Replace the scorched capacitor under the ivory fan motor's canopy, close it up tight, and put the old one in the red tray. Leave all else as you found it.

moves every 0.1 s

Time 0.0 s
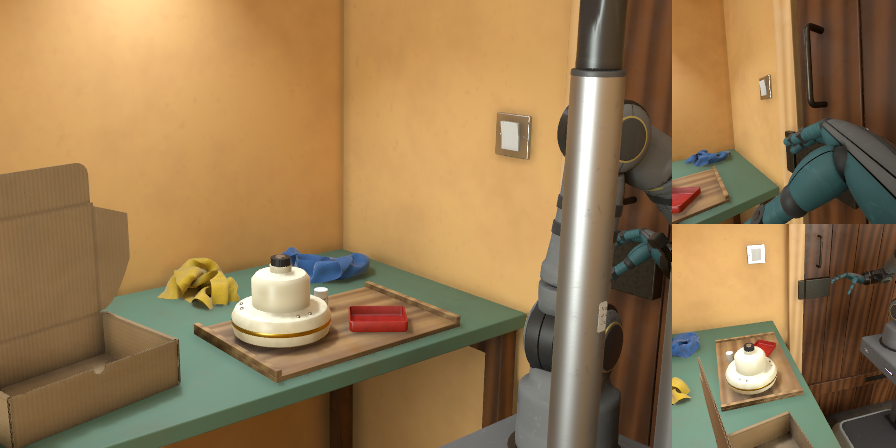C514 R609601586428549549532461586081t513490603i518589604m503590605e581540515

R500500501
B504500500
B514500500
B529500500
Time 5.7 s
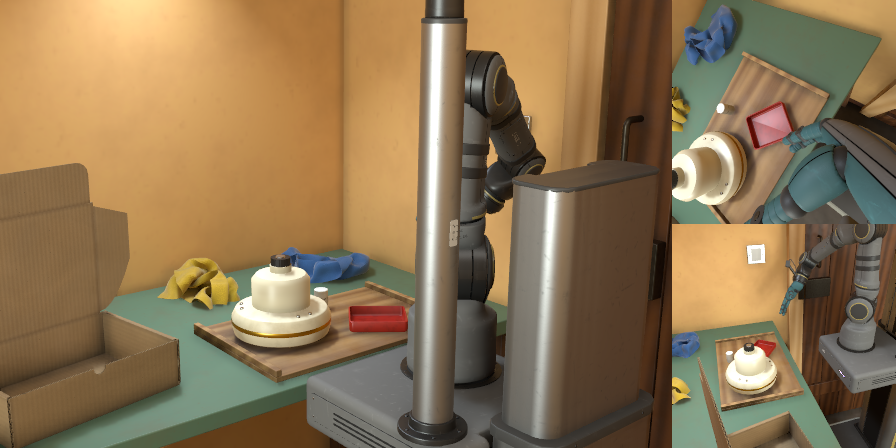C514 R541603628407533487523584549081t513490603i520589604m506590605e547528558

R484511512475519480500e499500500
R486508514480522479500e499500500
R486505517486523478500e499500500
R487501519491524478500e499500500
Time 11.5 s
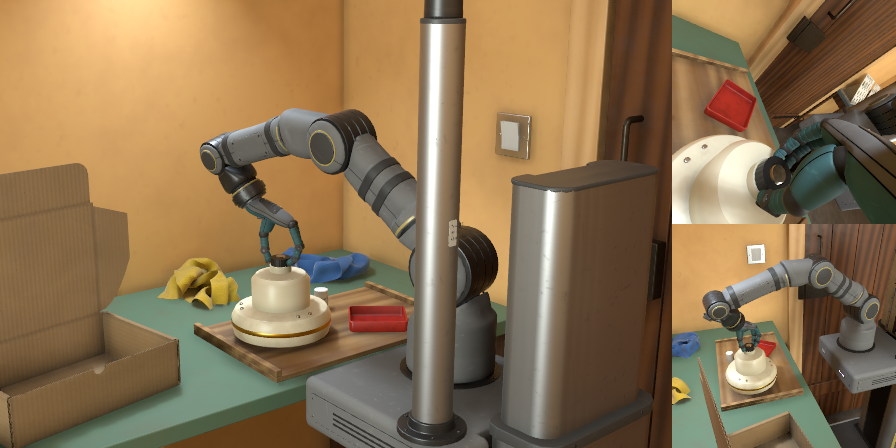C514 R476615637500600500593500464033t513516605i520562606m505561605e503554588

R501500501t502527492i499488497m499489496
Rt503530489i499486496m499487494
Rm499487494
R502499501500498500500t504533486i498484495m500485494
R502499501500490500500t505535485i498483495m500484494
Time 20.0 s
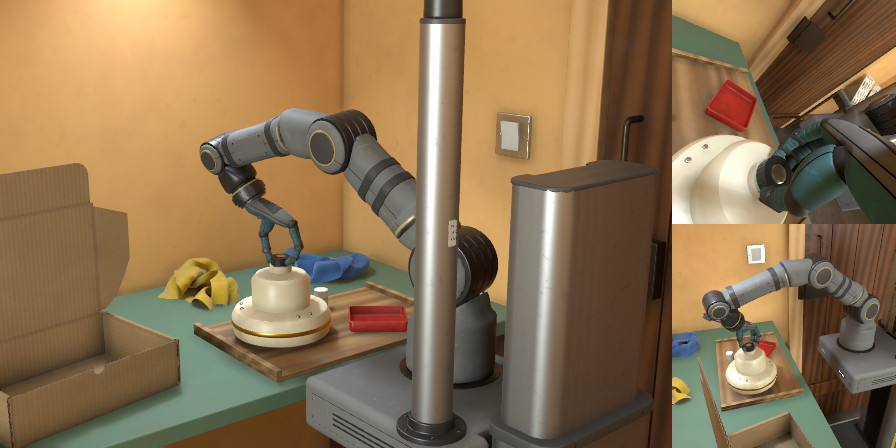C514 R475615637500600500593500464027t512520604i521559605m505559605e503554589

R501499500500486500500t504530488i497483495m500484494
R501499500500474500500t503523492i498487497m500488496
R501499500500462500500t501517496i498490498m500491498
R501499500500454500500t501512497i499493498m501494498
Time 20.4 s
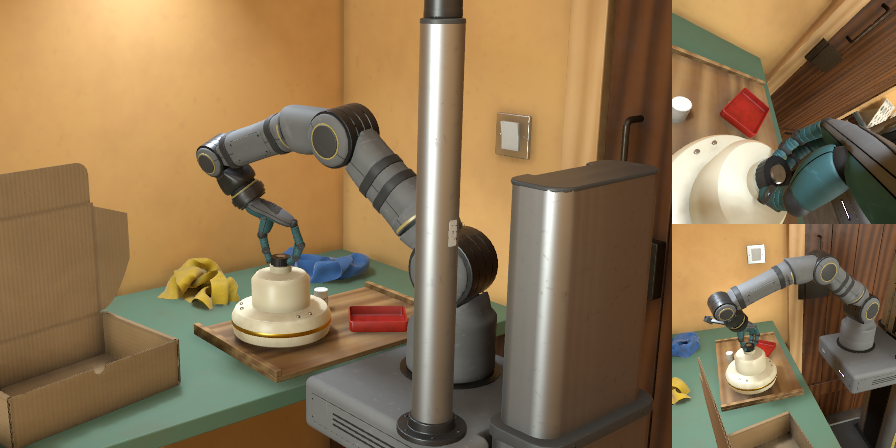C514 R476615637500600500599500489028t513519604i521560605m505559605e504550585

R501499501500449500500t500509498i499494499m501496499
R500499500500448500500t500507499i499496499m501497499
R500499500500448500500t500511498i499494499m500495499
R500499500500448501500t501518496i498491498m500492498
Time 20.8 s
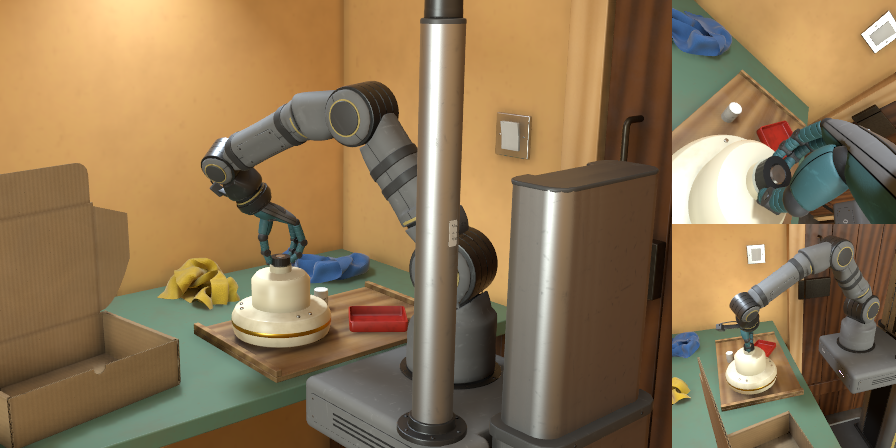C514 R476614637500600500591500542030t513517605i521560605m505559605e512540576

R500499500500448501500t501526492i498486497m500488496
R500499500500448501500t501525492
R500499500500449500500t501523493i498487497
R500499500500449500500t501520494i498488497m500490496
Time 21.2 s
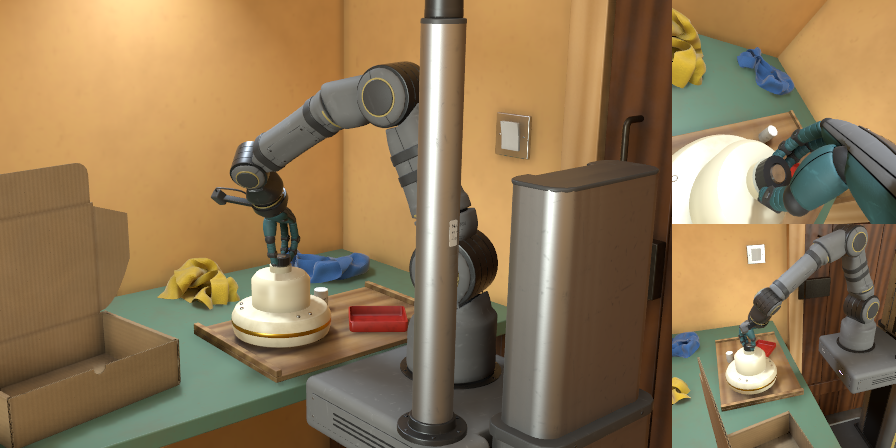C514 R476614637500600500542500591028t513519604i521560606m506559605e523533569

R500500500500449500500t501518495i498490497
R500500500500449501500t500515496i498491498m500492497
R500500500500451501500t500514497
R500500499499454501500t500515496i498490498m500491497
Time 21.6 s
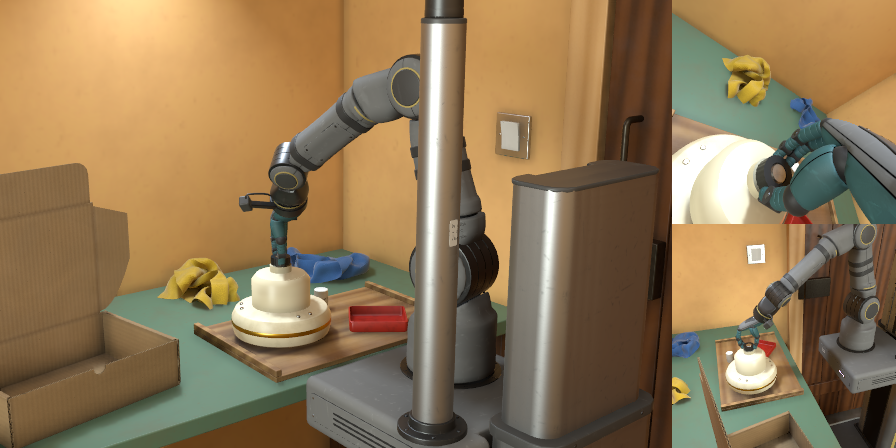C514 R476614637500600500481500598029t513519604i520561606m505560605e533530565

R500500500499460500500t501517495i498488497m500489496
R501500500500465500500t501518495
R501500500500468500500t502521493i498486496m500487495
R501500500500467500500t502523493i498485496m500486495
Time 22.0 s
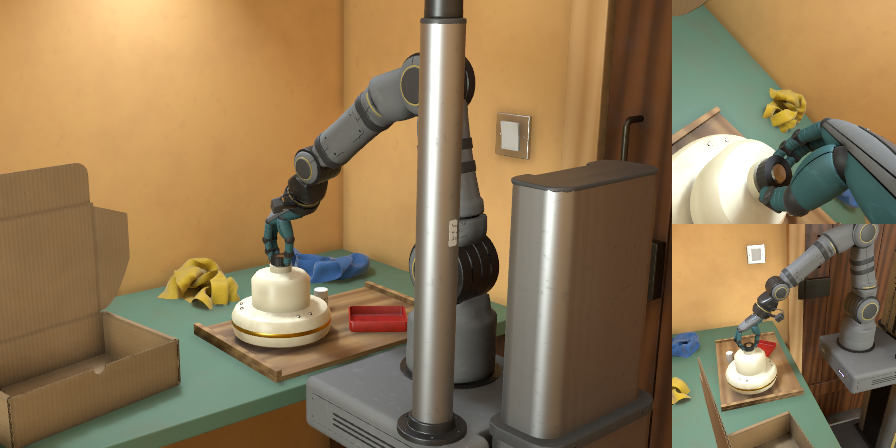C514 R476614637501600500439500580028t512520604i520561606m505560605e536529564

R501500500499466500500
R500499500499463501500t501524493i498484496
R500499500498458501500t501523493i498485496
R500499500498453501500t501521493
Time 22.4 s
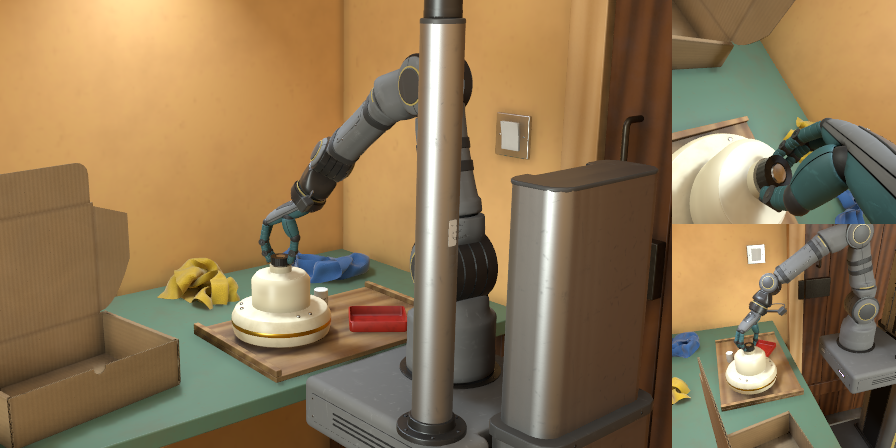C514 R476614637501600501411501546028t512520604i521560606m505560605e536530568

R500499500499450501500t501518495i498488497m500488496
R500499500499448501500t501516496i498489498m500489497
R500499500499448501500
R500499500498448500500t502515496
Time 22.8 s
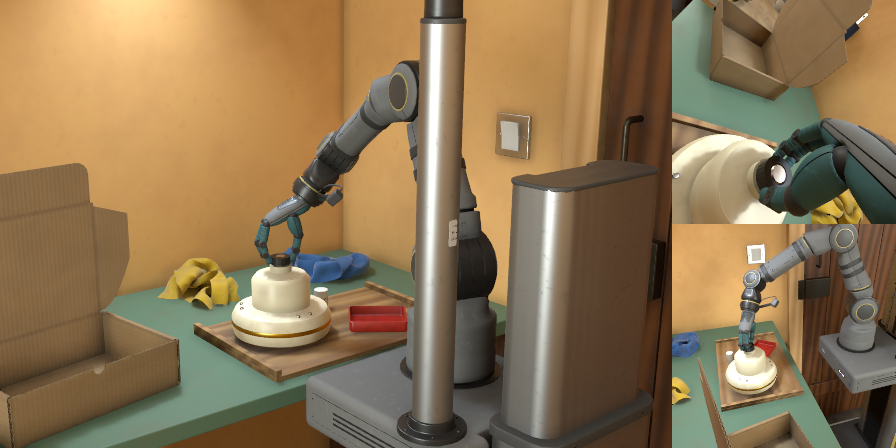C514 R476614637500600501401500487028t512519605i520560606m505560605e533534580

R500499500499448500500t502515496i499490497m500491497
R501499500499448500500t502514497i499491498m500492497
R501499500499448500500t501514497i499492498
R501499500499449500500t502517496i498491498m500491497
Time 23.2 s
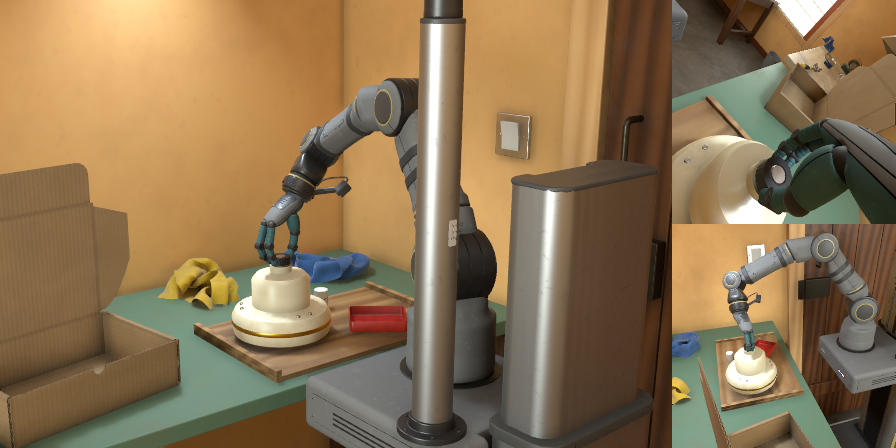C514 R476614637500600500428500431029t512518605i521559605m505559605e528542593

R501499500500449500500
R501499500500449500500t502518496i498490498
R501499500500452500500
R501499500500457500500t501515497i499492498m500492498
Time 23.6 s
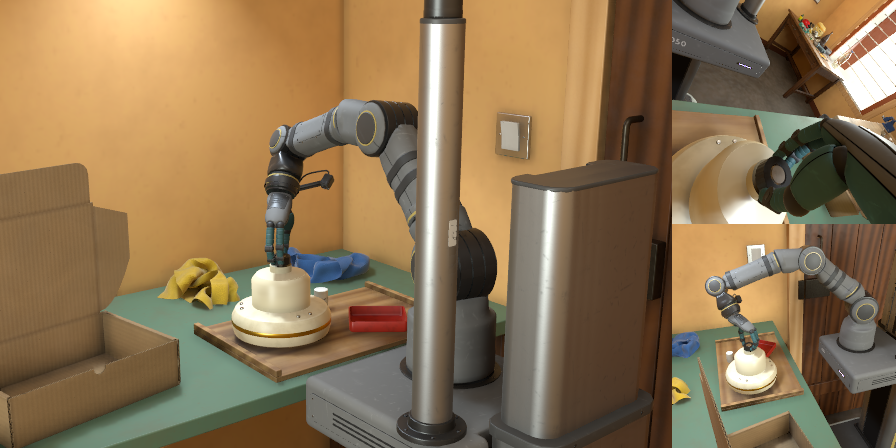C514 R476614637500600500481500402028t512518605i520560606m505559605e521552601

R501499500500470500500t500506499i500497499m500497499
R501500500500484500500t500499500i500501500m500501500
Rt500499500
Rt500498500i500502500m500502500
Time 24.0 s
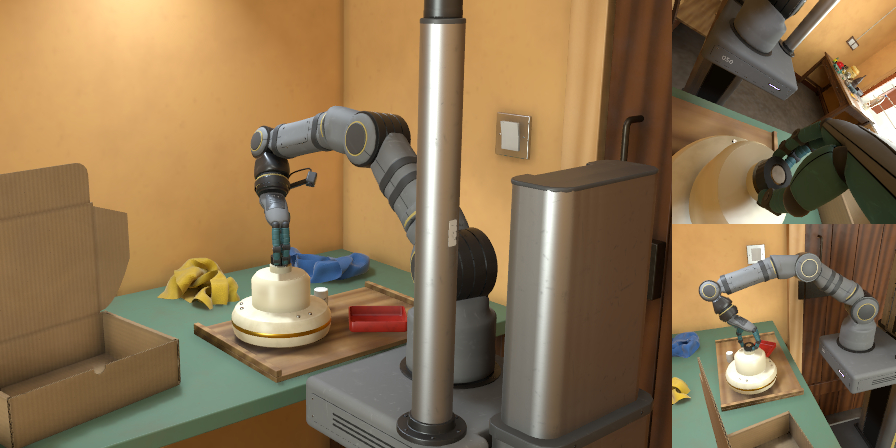C514 R476614637500600500508500400032t512516605i521561606m505561606e517555602

R501499500500507500500t500498500i500502500m500502500
R500499500500516500500t500495500i500505500m500505500
R501499500500531500500t500494500i500507500m500507500
R500500501500545500500t501495500
